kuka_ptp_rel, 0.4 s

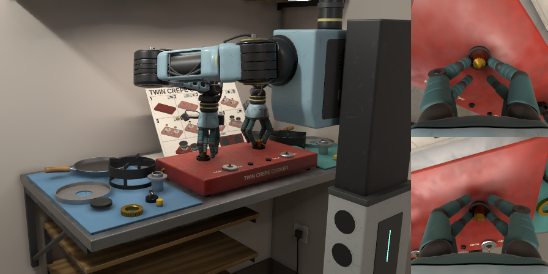R joints 62 41 -72 103 -111 93 -19, 458 -150 88, 0 0 -100, -21 -98 0, 26, tips 19 -21 131, 19 21 131, -19 22 131, -19 -22 131. L joints 85 34 -100 106 -98 78 23, 428 92 88, -1 0 -100, 64 -77 0, 27, tips 18 21 131, 19 -21 131, -19 -21 131, -19 22 131. Torso joints 713. Base. Camera -664 938 464, 77 -59 -23, -60 -80 1

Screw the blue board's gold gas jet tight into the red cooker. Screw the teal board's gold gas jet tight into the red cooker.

R: PTP_REL {A1 3.43, A2 -1.18, A3 -4.80, A4 0.54, A5 1.70, A6 -1.86, A7 -45.60}
R: GRIP(26.7)
L: PTP_REL {A1 -2.16, A2 -1.58, A3 2.62, A4 -4.02, A5 -0.82, A6 1.34, A7 47.31}
L: GRIP(26.3)
SET_torso({t1 0.9})
